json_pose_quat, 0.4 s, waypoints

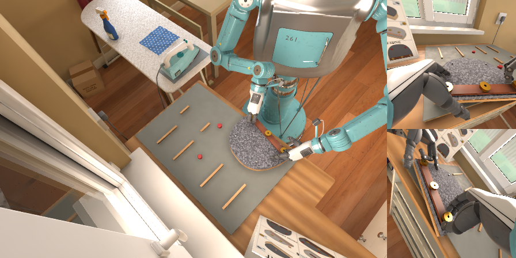R 380 -125 68, 0 0 -100, 99 -14 0, 29, tips 16 25 124, 24 69 125, 6 68 125. L 503 13 57, -36 -60 -72, -89 46 5, 71, tips 15 13 123, 15 -104 124, 5 -43 74. Base. Camera 967 -115 1043, -42 -24 -88, -29 95 -12
{"right": {"position": [0.380, -0.125, 0.068], "rotation": [0.001, 0.756, 0.654, -0.001], "gripper": 0.029, "thumb": [0.016, 0.025, 0.124], "index": [0.024, 0.069, 0.125], "middle": [0.006, 0.068, 0.125]}, "left": {"position": [0.503, 0.013, 0.057], "rotation": [0.335, 0.489, -0.787, 0.174], "gripper": 0.071, "thumb": [0.015, 0.013, 0.123], "index": [0.015, -0.104, 0.124], "middle": [0.005, -0.043, 0.074]}, "base": [0.000, 0.000, 0.000]}

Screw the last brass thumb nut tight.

{"right": {"rotation": [0.000, 0.419, 0.908, -0.001], "gripper": 0.034, "thumb": [0.016, 0.021, 0.124], "index": [0.024, 0.070, 0.125], "middle": [0.007, 0.072, 0.125]}, "left": {"position": [0.500, 0.014, 0.046], "rotation": [0.344, 0.489, -0.783, 0.168], "gripper": 0.073, "index": [0.015, -0.106, 0.123], "middle": [0.006, -0.046, 0.080]}}
